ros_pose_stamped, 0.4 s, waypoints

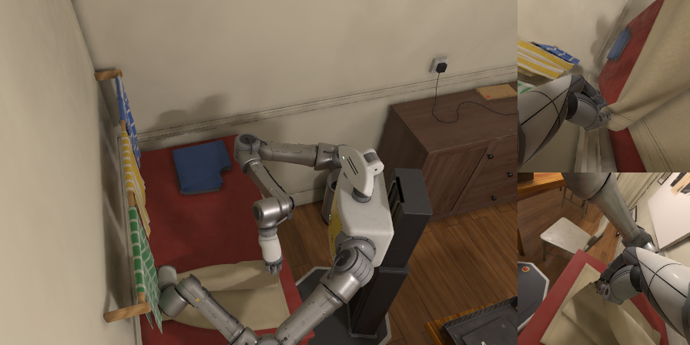R 348 172 995, 2 -9 -100, -25 96 -10, 0, tips 18 48 132, 23 64 136, 7 62 135, -11 56 132. L 761 215 898, 46 -22 -86, -13 94 -30, 0, tips 18 -48 132, 23 -65 137, 6 -61 135, -11 -55 131. Base. Camera 357 941 2328, 4 -67 -74, -100 -7 0
right_pose: {position: {x: 0.3481, y: 0.1719, z: 0.9950}, orientation: {x: -0.125, y: 0.991, z: -0.048, w: 0.005}}
right_gripper: {position: 0.0000}
right_thumb: {thumb_x: 0.0182, thumb_y: 0.0476, thumb_z: 0.1320}
right_index: {index_x: 0.0227, index_y: 0.0639, index_z: 0.1360}
right_middle: {middle_x: 0.0069, middle_y: 0.0616, middle_z: 0.1351}
right_ring: {ring_x: -0.0108, ring_y: 0.0557, ring_z: 0.1316}
left_pose: {position: {x: 0.7610, y: 0.2155, z: 0.8979}, orientation: {x: -0.099, y: 0.960, z: -0.136, w: 0.223}}
left_gripper: {position: 0.0000}
left_thumb: {thumb_x: 0.0183, thumb_y: -0.0483, thumb_z: 0.1322}
left_index: {index_x: 0.0232, index_y: -0.0654, index_z: 0.1367}
left_middle: {middle_x: 0.0063, middle_y: -0.0609, middle_z: 0.1354}
left_ring: {ring_x: -0.0112, ring_y: -0.0548, ring_z: 0.1314}
base: {forward: 0.0000, left: 0.0000, turn_left: 0.000}

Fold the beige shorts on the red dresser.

right_pose: {position: {x: 0.3618, y: 0.1225, z: 1.0274}, orientation: {x: -0.134, y: 0.990, z: -0.036, w: 0.004}}
right_thumb: {thumb_x: 0.0223, thumb_y: 0.0786, thumb_z: 0.1148}
right_index: {index_x: 0.0213, index_y: 0.0389, index_z: 0.1248}
right_middle: {middle_x: 0.0063, middle_y: 0.0500, middle_z: 0.1294}
right_ring: {ring_x: -0.0109, ring_y: 0.0555, ring_z: 0.1315}
left_pose: {position: {x: 0.7682, y: 0.1904, z: 0.9119}, orientation: {x: -0.123, y: 0.963, z: -0.108, w: 0.216}}
left_thumb: {thumb_x: 0.0223, thumb_y: -0.0799, thumb_z: 0.1144}
left_index: {index_x: 0.0212, index_y: -0.0380, index_z: 0.1246}
left_middle: {middle_x: 0.0059, middle_y: -0.0501, middle_z: 0.1299}
left_ring: {ring_x: -0.0112, ring_y: -0.0553, ring_z: 0.1314}
base: {forward: 0.0001, left: 0.0001, turn_left: 0.000}
